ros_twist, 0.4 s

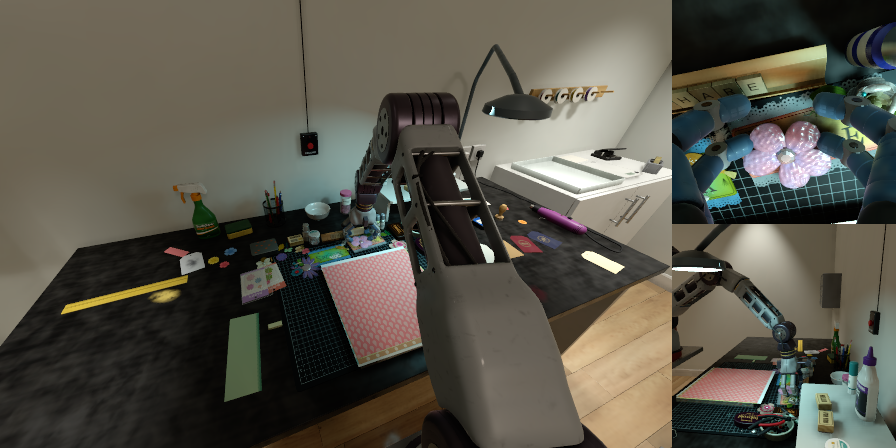R 992 -178 765, 16 -1 -99, -21 -98 -2, 46, tips 18 -32 137, 18 30 137, -18 35 138, -18 -34 137. Camera 316 160 1337, 78 -28 -56, -34 -94 0

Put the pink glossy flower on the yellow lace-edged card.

twist: {linear: {x: 0.000, y: 0.001, z: 0.009}, angular: {x: 0.00, y: 0.00, z: 0.00}}
gripper: {position: 0.059}
thumb: {thumb_x: 0.000, thumb_y: -0.013, thumb_z: 0.008}
index: {index_x: 0.000, index_y: 0.024, index_z: 0.013}
middle: {middle_x: 0.000, middle_y: 0.023, middle_z: 0.012}
ring: {ring_x: 0.000, ring_y: -0.024, ring_z: 0.012}
